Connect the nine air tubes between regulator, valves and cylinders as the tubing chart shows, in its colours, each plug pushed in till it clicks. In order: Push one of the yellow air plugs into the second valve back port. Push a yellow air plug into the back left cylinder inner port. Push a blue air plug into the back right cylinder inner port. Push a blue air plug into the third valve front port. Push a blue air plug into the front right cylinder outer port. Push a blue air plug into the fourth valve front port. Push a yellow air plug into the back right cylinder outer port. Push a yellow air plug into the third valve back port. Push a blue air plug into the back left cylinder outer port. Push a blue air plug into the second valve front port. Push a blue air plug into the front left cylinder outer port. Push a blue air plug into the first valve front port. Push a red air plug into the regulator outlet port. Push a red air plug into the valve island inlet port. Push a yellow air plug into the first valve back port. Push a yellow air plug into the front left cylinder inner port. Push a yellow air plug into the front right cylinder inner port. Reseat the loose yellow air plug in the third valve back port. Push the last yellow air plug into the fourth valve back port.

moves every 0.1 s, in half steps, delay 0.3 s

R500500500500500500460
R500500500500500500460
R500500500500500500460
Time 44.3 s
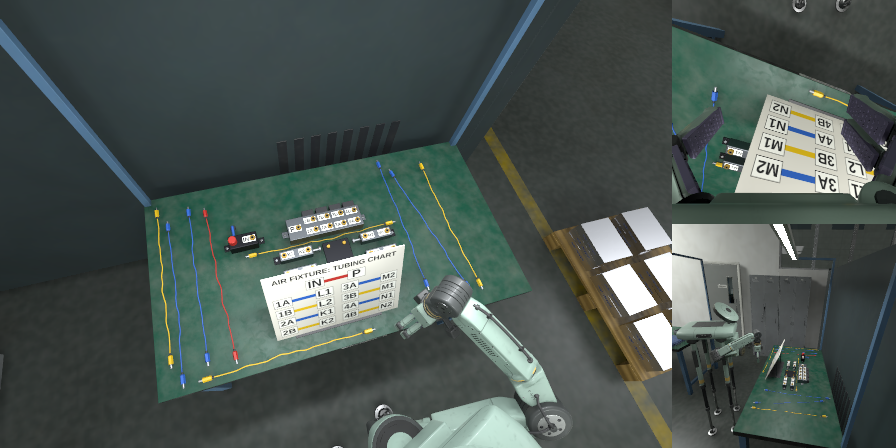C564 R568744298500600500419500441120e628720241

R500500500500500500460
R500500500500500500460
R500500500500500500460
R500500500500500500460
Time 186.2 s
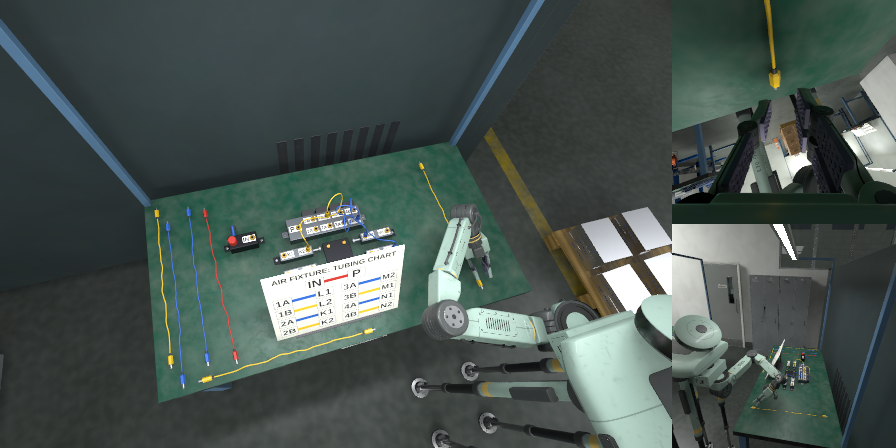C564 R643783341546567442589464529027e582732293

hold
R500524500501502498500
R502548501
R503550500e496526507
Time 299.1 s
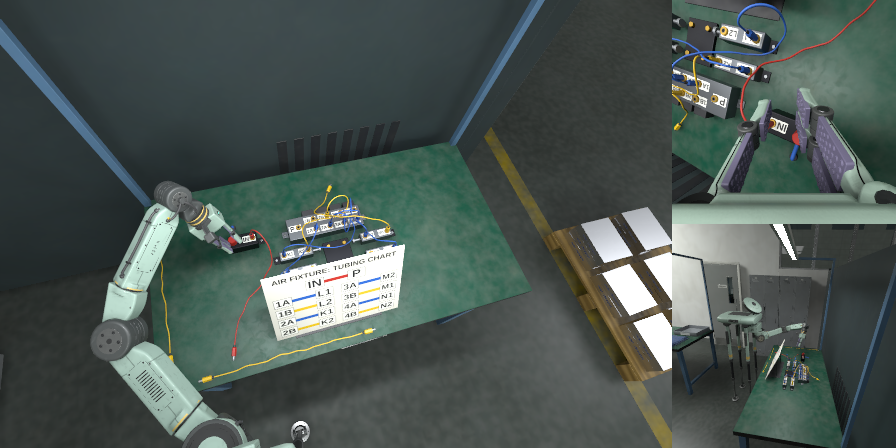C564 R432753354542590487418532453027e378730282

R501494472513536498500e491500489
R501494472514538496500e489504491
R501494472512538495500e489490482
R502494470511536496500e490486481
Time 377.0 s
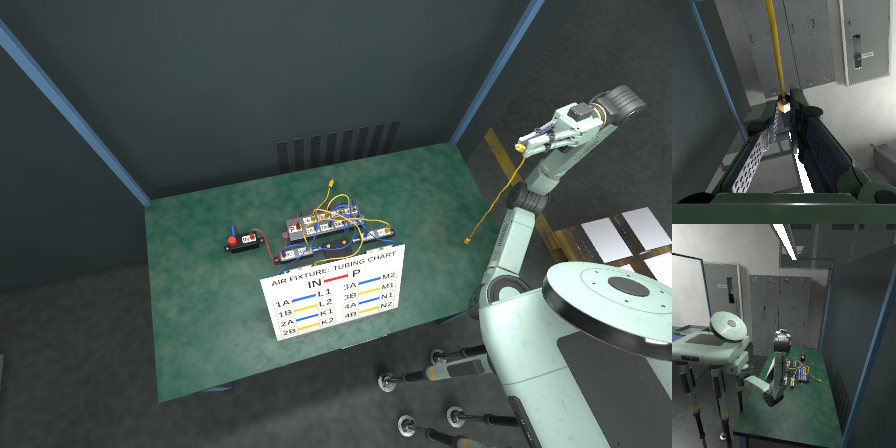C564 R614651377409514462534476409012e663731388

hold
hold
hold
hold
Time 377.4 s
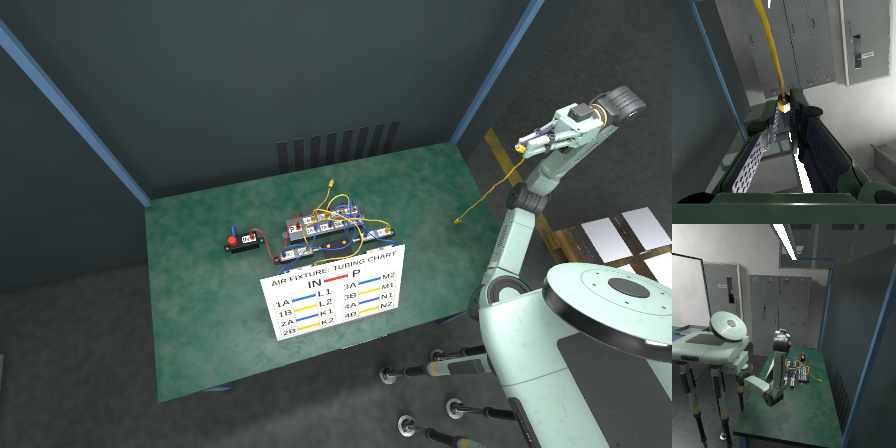C564 R613651377409514462534476409012e663731388

hold
R495476536504514498500
R489456573508528497500
R487458594510536495500
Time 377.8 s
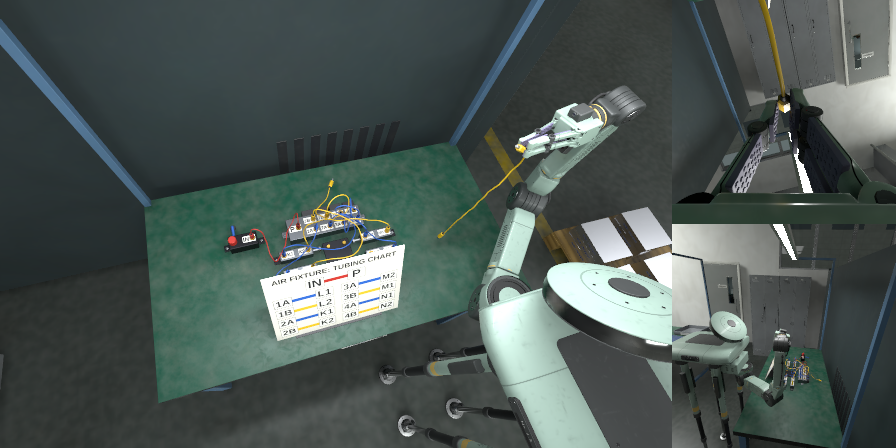C564 R613651377409514462534476409012e663731388

R483476605508538497500
R484490613508538497500e510466482
R481496616508540494500e510470482
R482502615508540494500e506474487
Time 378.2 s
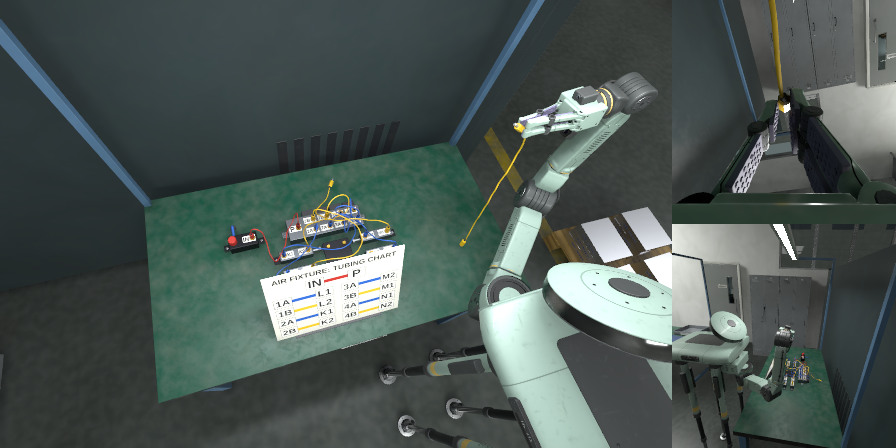C564 R611644392404518480516481403012e664719383

R482508612508540494500e501482493
R481516616507540492500e498488496
R481518610507538492500e496492499
R481524610508538491500e496498502
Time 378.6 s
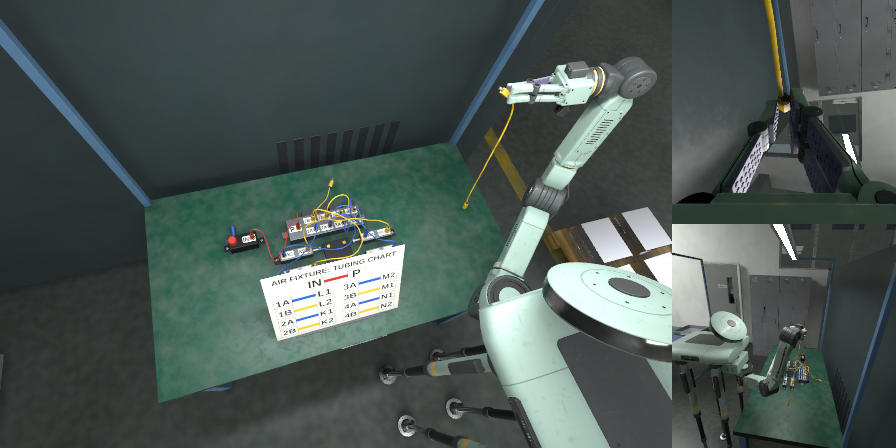C564 R608643415403523507490486402012e664714381

R481534610506540490500
R482544603505538491500
R481554598505538491500
R483568586505538491500
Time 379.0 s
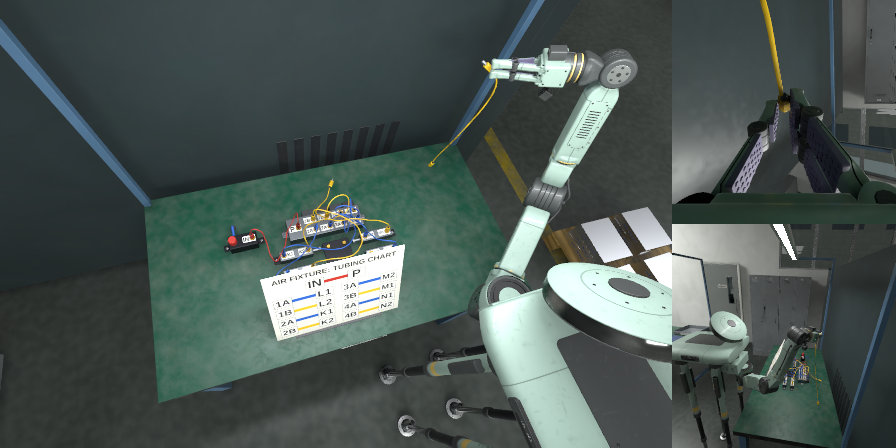C564 R604647438410528532464492407012e663713381

R486580570502536491500e523552510
R490576545501530493500
R493560515500522494500
R479530469495512496500
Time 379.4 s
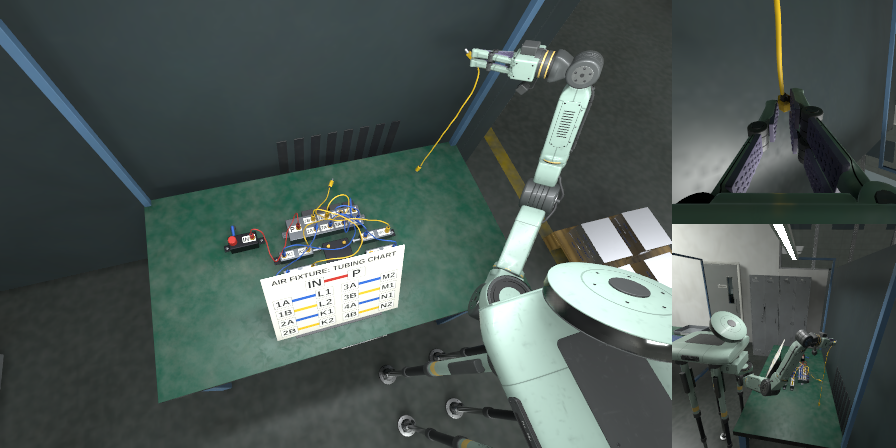C564 R600660457423532556440497420012e665721384

R463512433488506495500
R453516411483502496500
R452532405481502494500e514496491
R454546407481502494500e512498492
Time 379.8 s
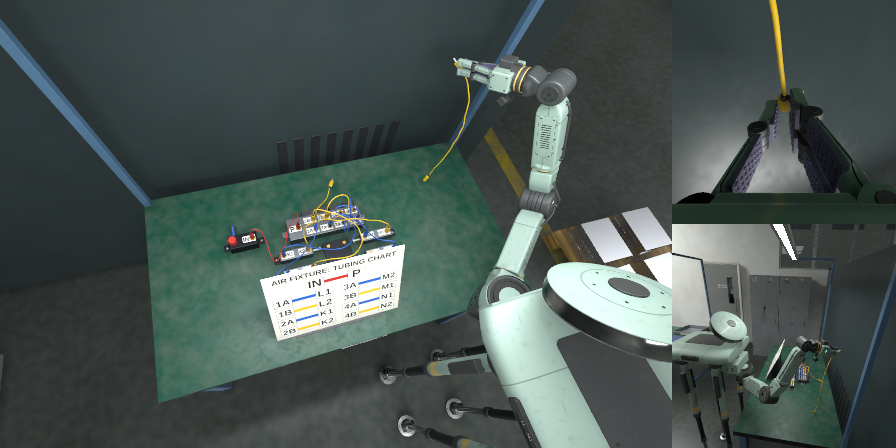C564 R598670459433535565430499429012e669727384

R454552407478500492500e504492495
R453556408475500489500e496490499
R454556412475500486500e490482499
R453560414476500485500e483478501
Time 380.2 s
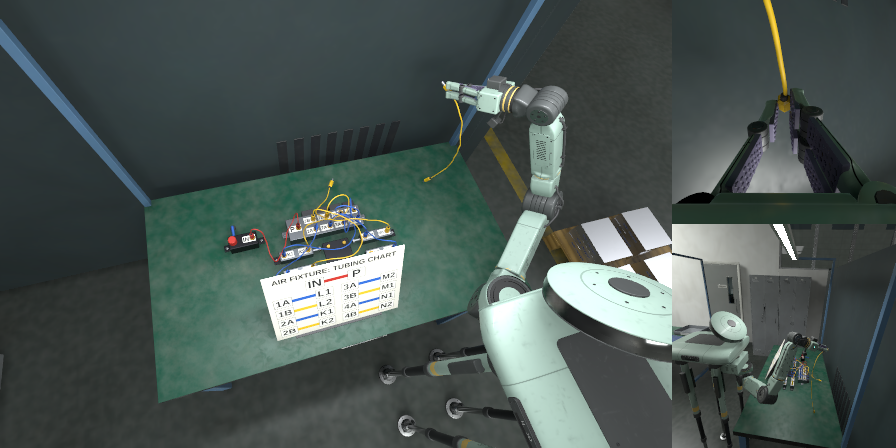C564 R588675440436544563428493431012e671725382

R454562415473500482500e479476503
R453566414470502479500
R454566415470502477500
R455568421470500477500
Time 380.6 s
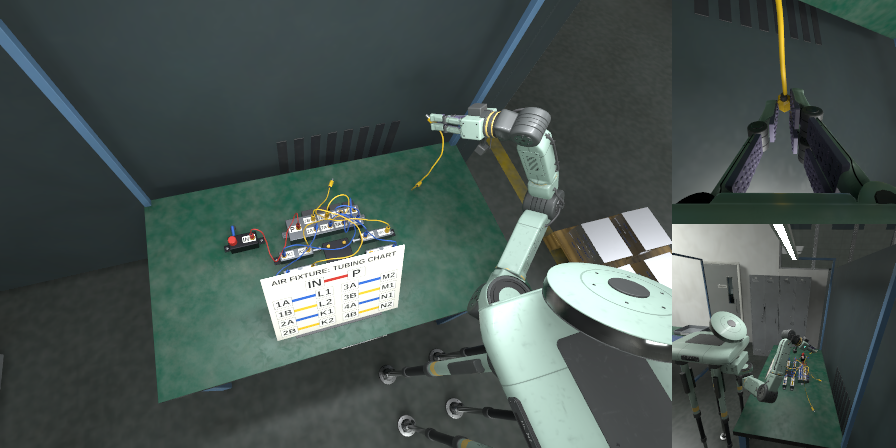C564 R579687421441559555426488433012e670723382

R457570425469500475500
R460570431467500474500e451476508
R463566436470502474500
R466564441470502474500
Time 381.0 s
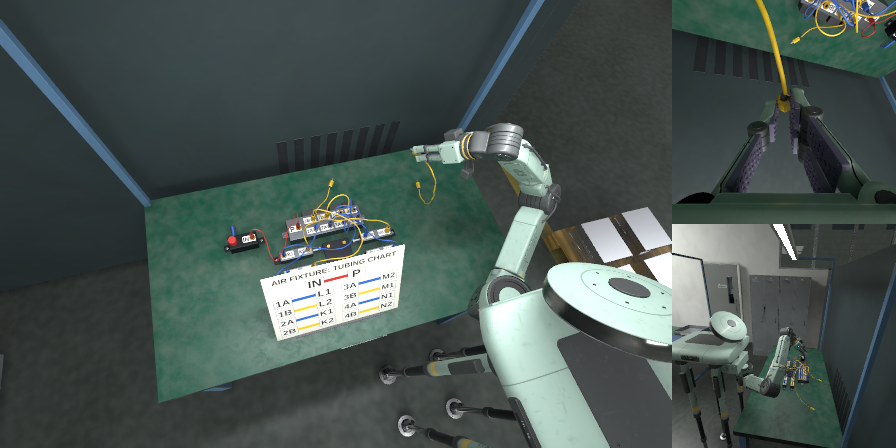C564 R568703402454579539423486438012e660717384

R466564444470500474500
R467564450470500474500
R470562455470502474500
R473564455470502474500
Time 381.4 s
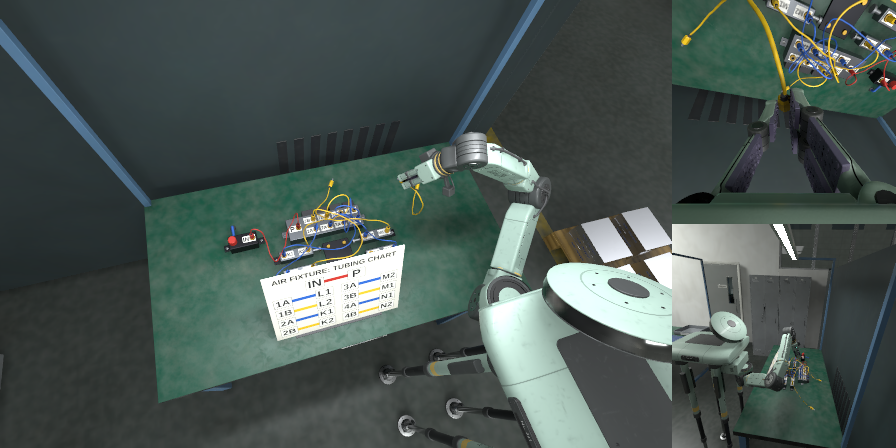C564 R560717389471593521420488441012e649713386

R473564458470504474500e447510512
R476564463470504474500e450514512
R476564466469504475500e448522514
R478564470470504477500e455522512
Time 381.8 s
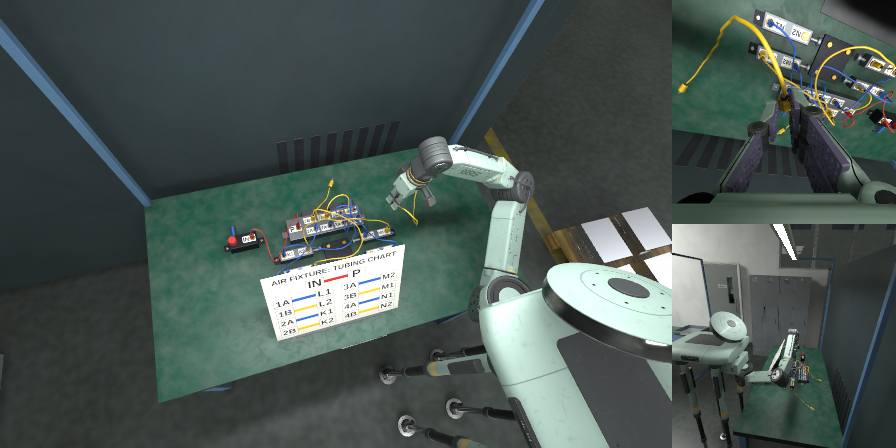C564 R555729380487599503417491444012e640714388

R480566472470504477500e462510504
R483564474470504477500e464516505
R484564478470506477500e458536511
R486564483470506477500e458548514
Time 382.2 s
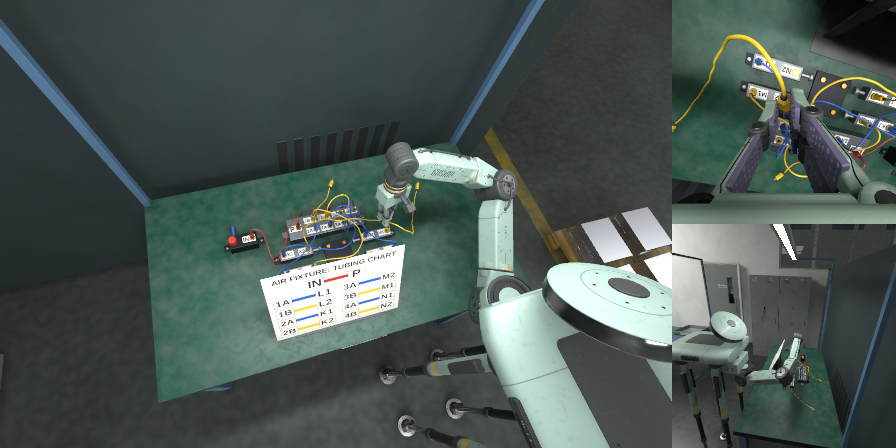C564 R549744372508597478414495449012e628718391

R488566484469506478500e461554514
R489564488469506478500e465548510
R491564489470506479500e469534505
R494552495476506482500e479526503
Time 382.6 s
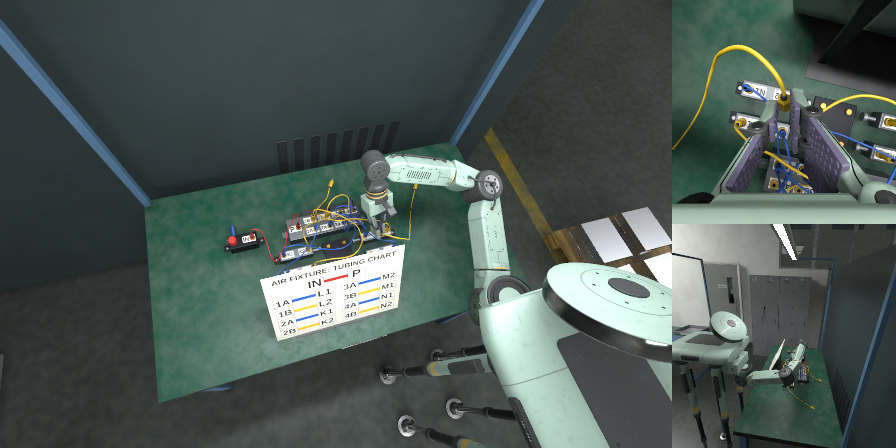C564 R546758368523587457412500453012e619727393

R497538497482506487500e486526504
R498520499e493514502
hold
hold
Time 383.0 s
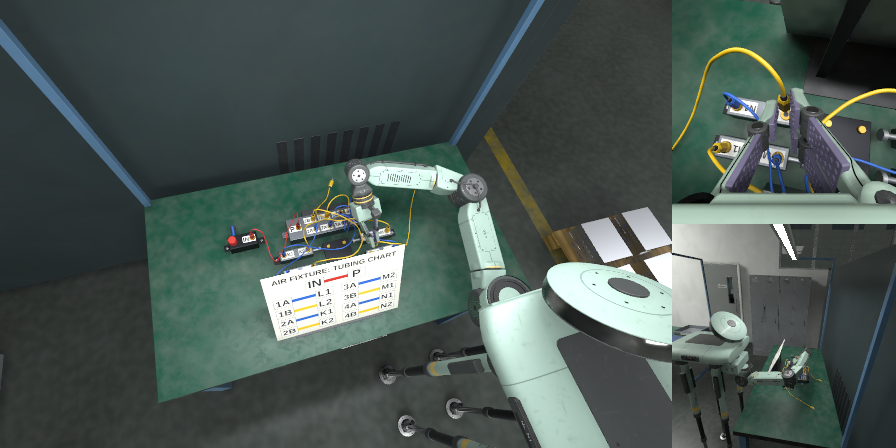C564 R544770366532573440410504456012e614734394

hold
hold
R500500500498500499500
R500512500
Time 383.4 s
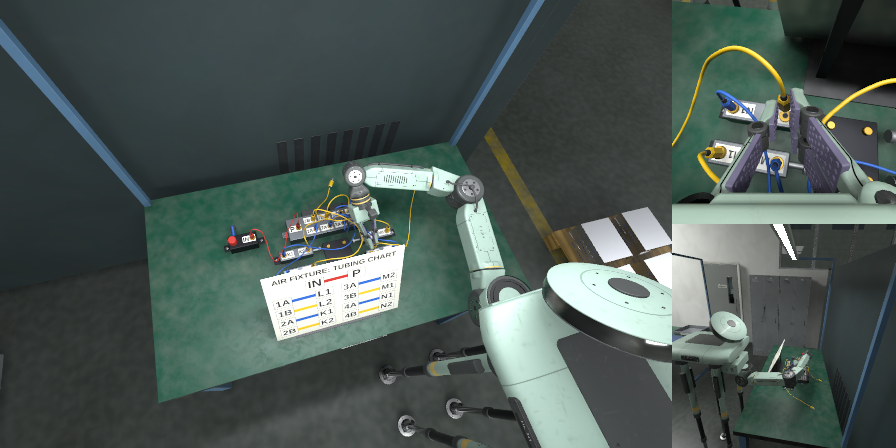C564 R544771366533571438410504457012e614734394

R501532498
R501542498
R503534500
R503524500
R500518500
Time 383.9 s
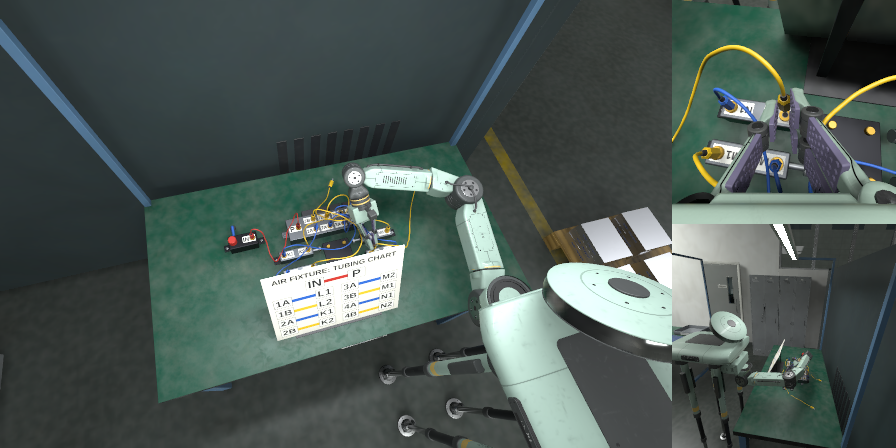C564 R544776366533571437410504457012e614737395

R499516502
R500518500
R500516500
hold
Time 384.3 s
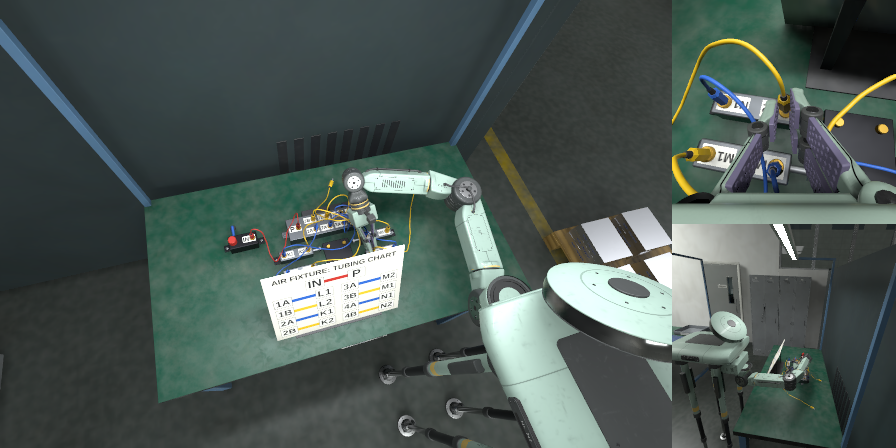C564 R545780366533570437410504457012e614740395

hold
hold
R500514500
R500518500
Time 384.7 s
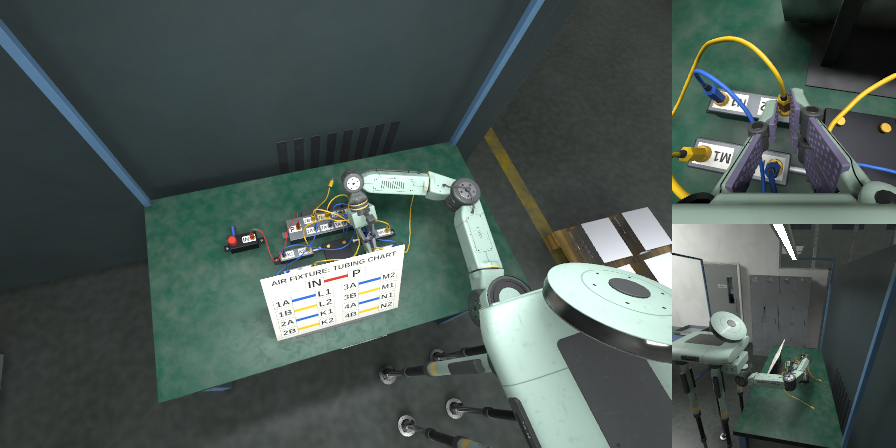C564 R545781366533570437410504457012e614741395

R500524500
R502524501e504504501
R502522501e504502501
Re504504501
hold
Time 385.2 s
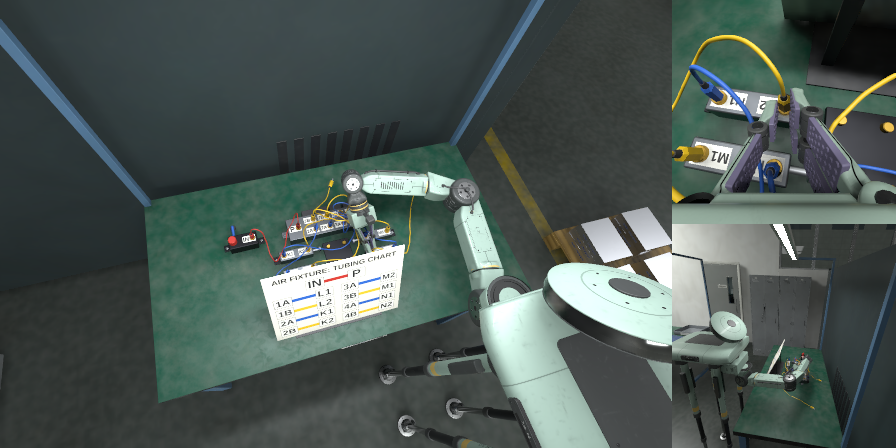C564 R545783366533570436410503457012e614741395

hold
R500516500
R500508500
R502502501
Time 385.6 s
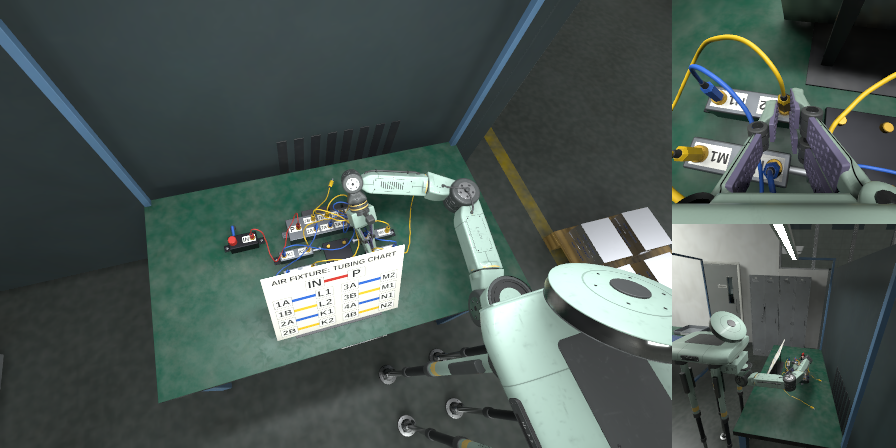C564 R544783366533569436410503457012e614741395

R502498501
R502496501
hold
hold
hold
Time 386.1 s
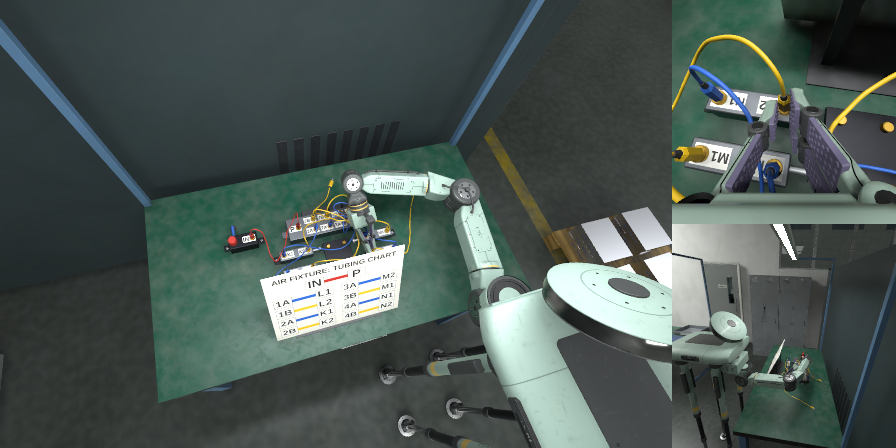C564 R545783366533570437410504457012e614741395

R502498501500500500512
hold
hold
hold
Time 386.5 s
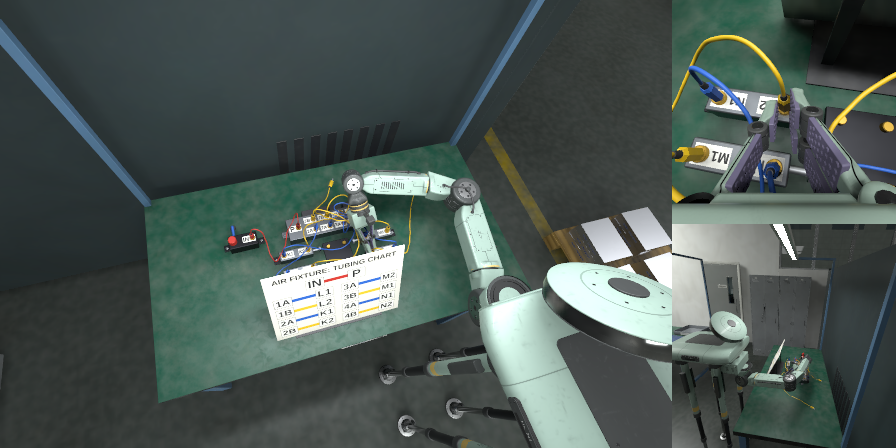C564 R545783366533571437410504457014e615741395

hold
hold
hold
hold
hold
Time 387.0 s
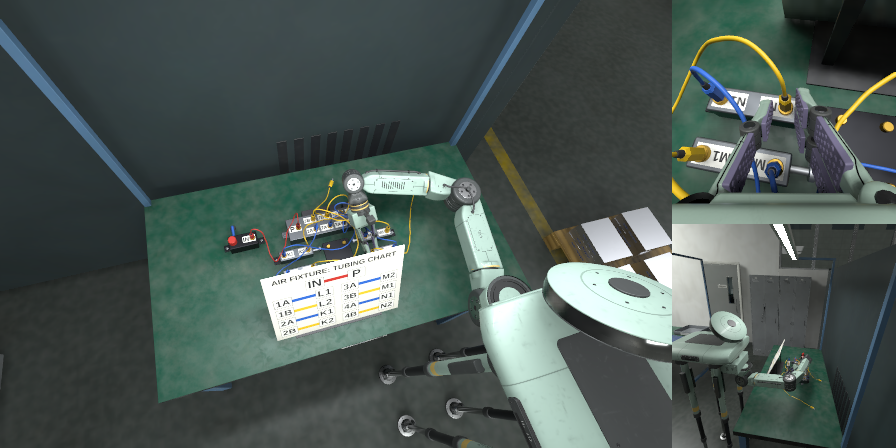C564 R545782366533571437410504457024e615741395

hold
R496490507
R490476518500500500503
R484454528e477474493
R481438534502500501500e474466490
R488430526511506509500e505450491
R495428515521512518500
R499426510524514524500
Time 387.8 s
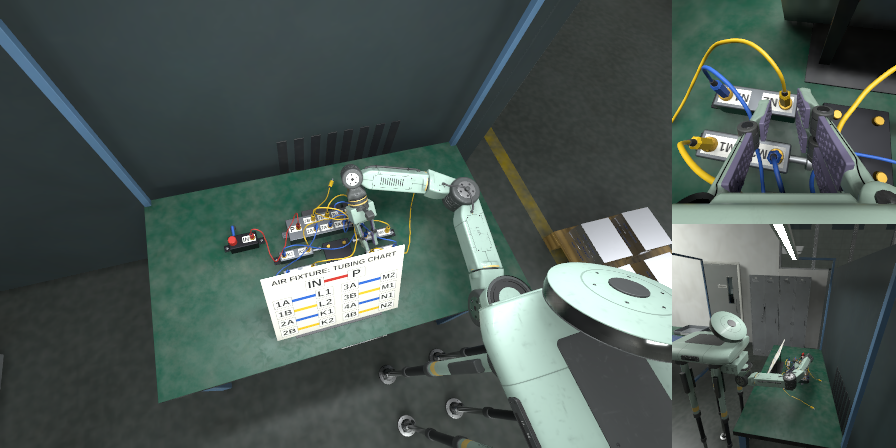C564 R542776370533571437410504457027e611736394

R497428516526516525500
R492432525527518524500
R488438532527518521500e536444483
R484442539527518521500e533446481
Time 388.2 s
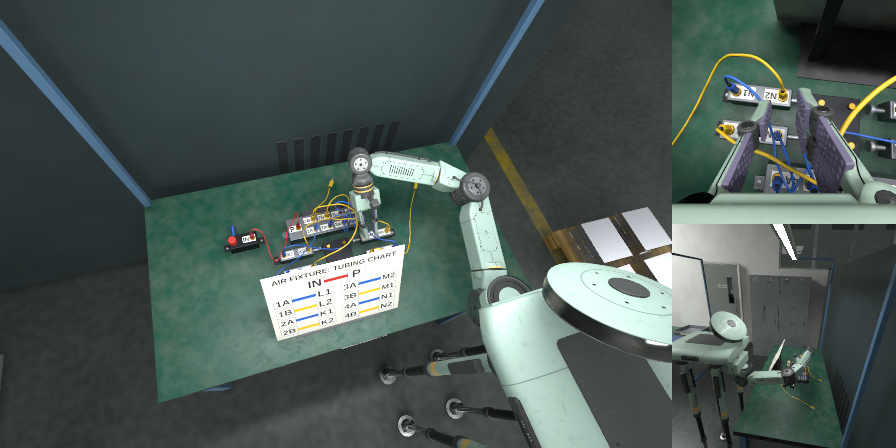C564 R541760374518582446407497464027e619724393

R479452545528518519500
R477460554528520519500
R474468557527520518500e511498499
R472476563530522518500
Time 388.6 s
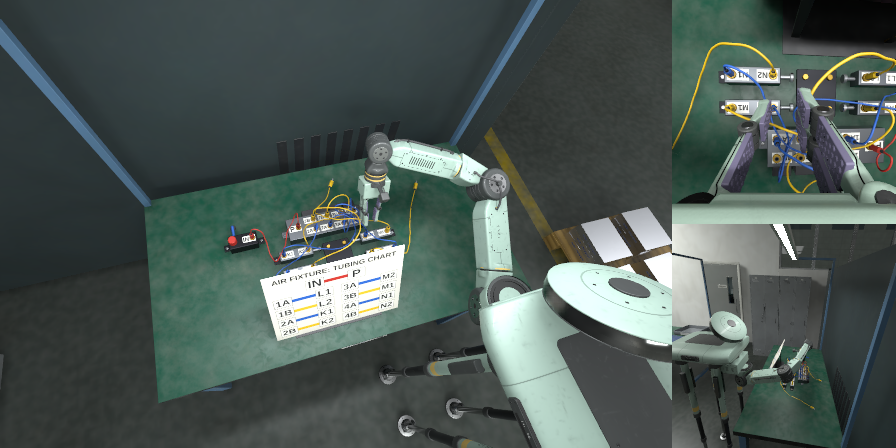C564 R538748381498593463404488475027e626714389

R470488564529522515500e503506503
R468496567529524515500e502510504
R467504569528524514500e498512506
R467516572529524512500e492520509
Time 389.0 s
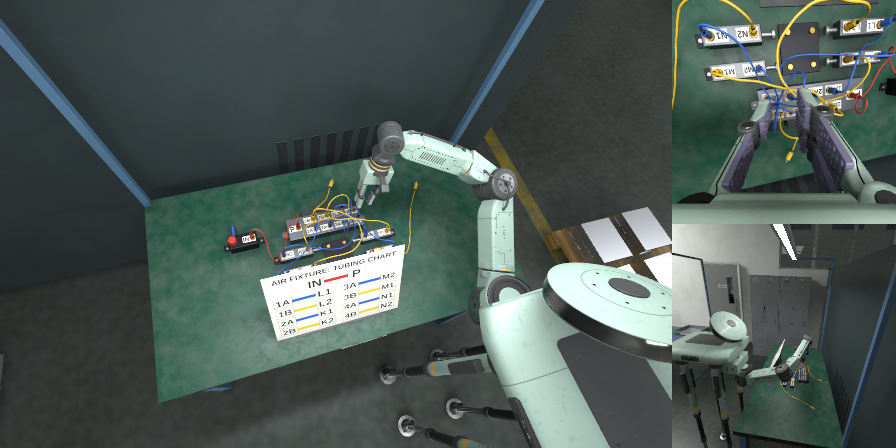C564 R533742393482597484403480487027e627713389

R465524573529526509500e489522509
R463536573529528509500e485520508
R463544573529528507500e478530510
R462556571529528507500e474536512
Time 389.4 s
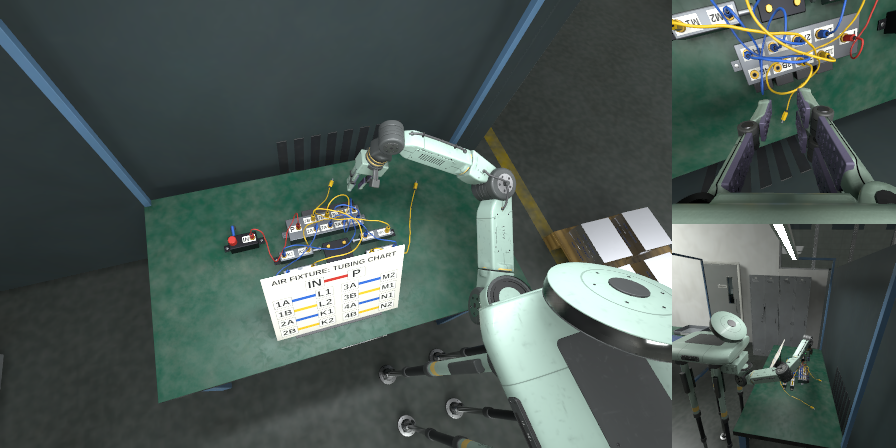C564 R526743408473596507404473498027e626716390

R462570571527530505500e471530509
R465584565526530504500e468526506
R470592553524530503500e466528505
R476602540523528501500e464532505
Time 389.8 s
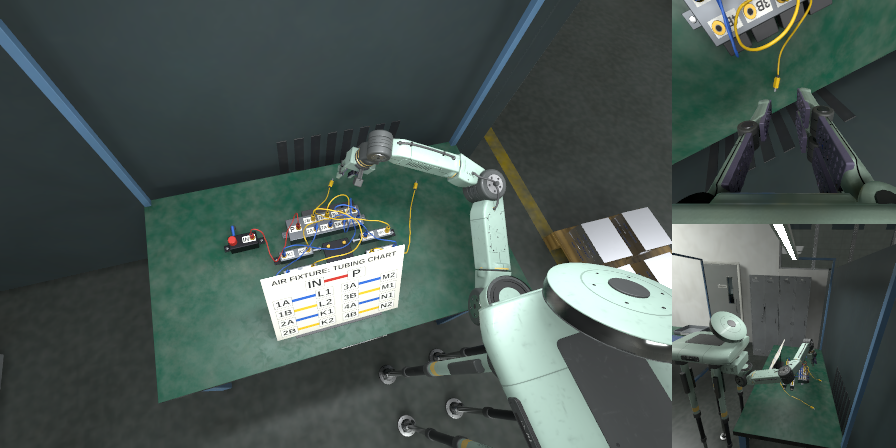C564 R518752423473591532406467512027e620722392

R481606528520526499500e462536504
R490590515515522498500e466532502
R495568503511516499500e475526502
R498538499506508500500
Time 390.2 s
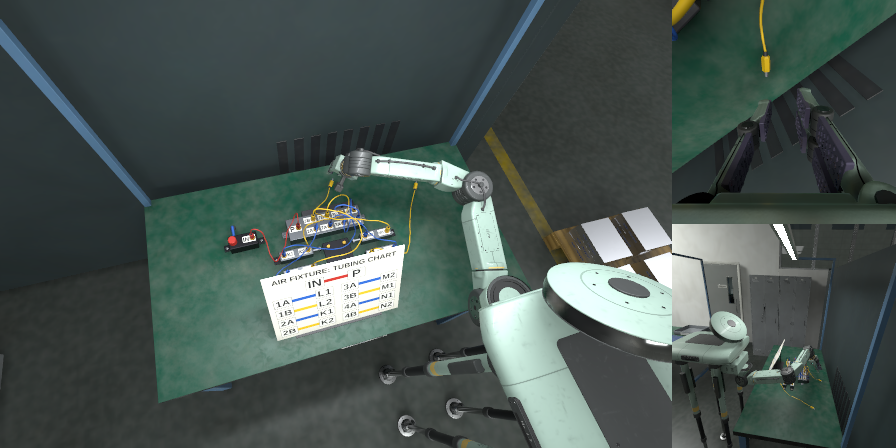C564 R513771434481584551411464526027e613728393

hold
hold
hold
R501526498500496500500
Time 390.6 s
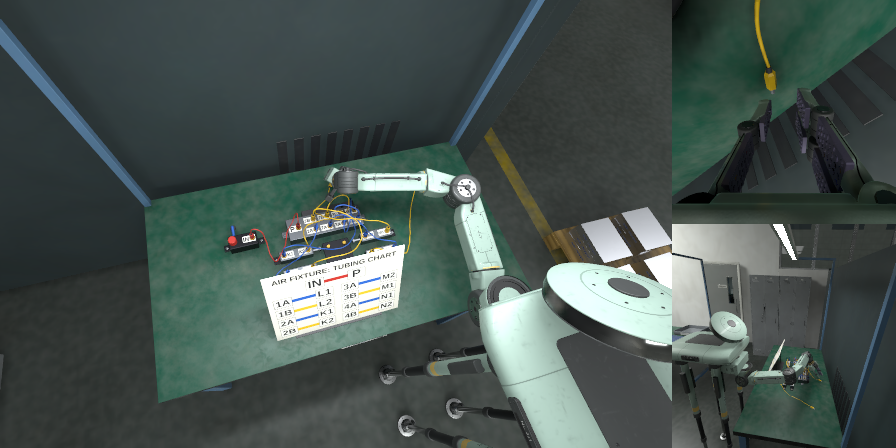C564 R512783435487580558413462532027e610732393

R501550498499492502500
R500554500497492500500
R500536500500496500500e503510503
R500522500e502506501
